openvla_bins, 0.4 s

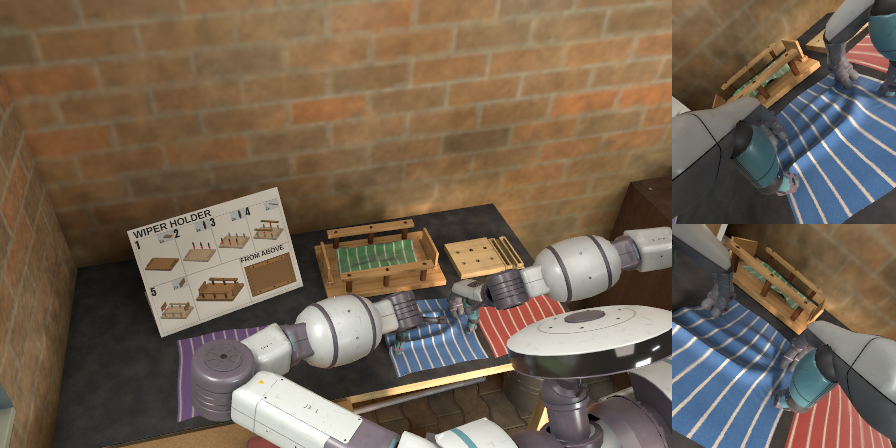R 343 260 1635, 0 77 64, -36 -60 72, 44, tips 21 26 154, 30 88 155, 6 93 154. L 157 296 1595, -1 77 64, 9 64 -77, 64, tips 21 -14 153, 30 -99 155, 6 -98 154. Base. Camera 1261, -1 -77 -63

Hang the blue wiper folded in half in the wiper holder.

128 128 128 128 128 128 76 128 131 128 128 130 128 128 128 128 128 128 128 128 128 128 94 128 127 128 128 129 128 128 132 128 128 128 128
